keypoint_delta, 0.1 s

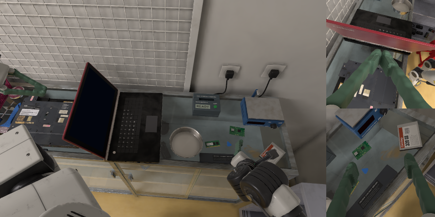R 324 771 279, 42 68 59, 71 15 -69, 90. L -456 606 464, 79 62 5, 5 1 -100, 0. Camera 1850, -1 85 53, 100 1 0

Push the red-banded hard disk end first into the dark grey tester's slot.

R532512491534496495522475493 L499500500
